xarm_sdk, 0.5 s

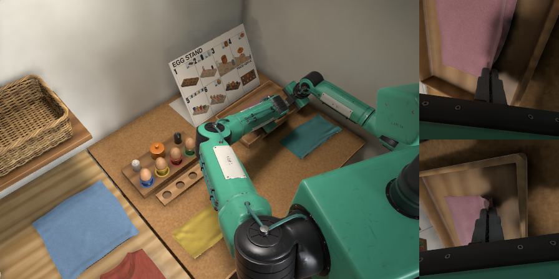R 770 -249 35, 38 17 -91, -84 -35 -42, 2. L 693 -58 29, 36 18 -91, -85 -35 -40, 2. Base. Camera -76 412 1070, 58 -21 -79, -33 -94 1
right.set_servo_cartesian([769.7, -248.7, 35.0, -155.2, 0.7, -67.1])
right.set_gripper_position(18)
left.set_servo_cartesian([692.6, -57.6, 29.2, -156.2, 1.5, -67.2])
left.set_gripper_position(16)
base.move(0.0, 0.0, 0.0)

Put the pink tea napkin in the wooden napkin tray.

right.set_servo_cartesian([767.2, -248.6, 31.0, -155.6, 0.4, -67.0])
right.set_gripper_position(44)
left.set_servo_cartesian([690.3, -57.7, 25.5, -156.4, 1.4, -67.1])
left.set_gripper_position(0)
